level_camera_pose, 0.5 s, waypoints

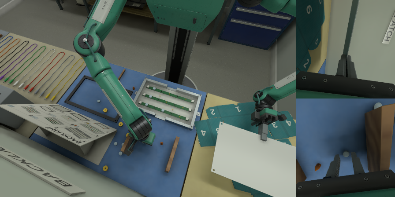R -47 756 183, 0 100 0, -93 0 38, 29. L 469 653 165, -37 0 -93, 1 -100 0, 1. Base. Camera 1549, -3 87 49, 100 3 0
R488689296500600500407500538029 L617663291463500407501400500001 B500500500

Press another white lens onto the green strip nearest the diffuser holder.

R488694296500600500408500539029 L617663291463499407501400500000
